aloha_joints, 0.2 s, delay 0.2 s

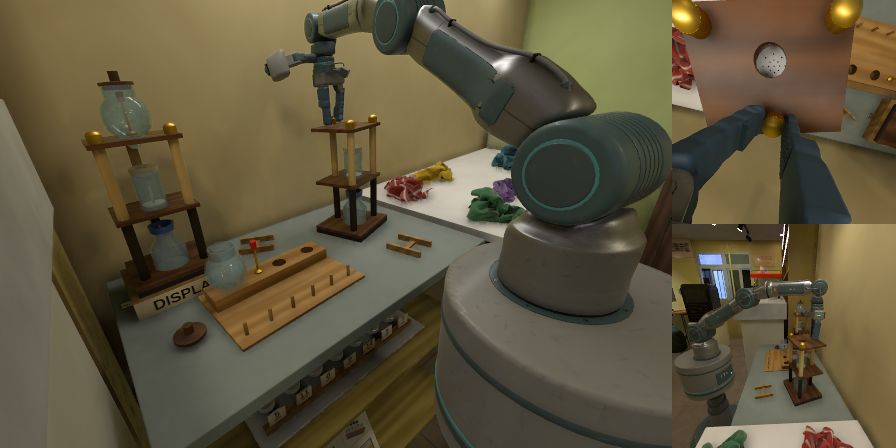R joints -9 53 35 -1 93 -10, 740 115 355, -3 -1 -100, -34 94 0, 26. Torso joints 197. Base. Camera -227 411 453, 87 -27 -41, -32 -95 -6
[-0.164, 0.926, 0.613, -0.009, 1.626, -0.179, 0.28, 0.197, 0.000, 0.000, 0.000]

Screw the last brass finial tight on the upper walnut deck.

[-0.161, 0.976, 0.514, -0.007, 1.669, 0.448, 0.46, 0.197, 0.000, 0.000, 0.000]
